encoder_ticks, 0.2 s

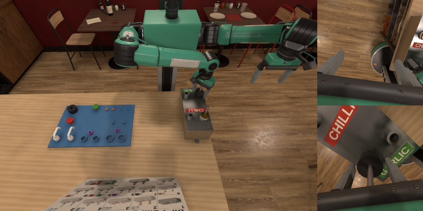R joints 108 -5 -99 99 -74 78 -39, 406 162 137, 0 -1 -100, -65 -76 0, 66. L joints 118 67 -91 104 -72 111 -139, 501 401 317, 0 0 -100, 0 -100 0, 110. Torso joints 604. Base. Camera 987 -64 758, -62 -1 -79, -1 100 -1
3276,1997,923,3178,1207,2932,1610,66,3394,2805,1015,3235,1227,3314,468,110,604,0,0,2048

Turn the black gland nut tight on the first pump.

3253,2000,941,3176,1187,2955,1286,66,3394,2806,1015,3236,1227,3314,468,110,604,0,0,2048
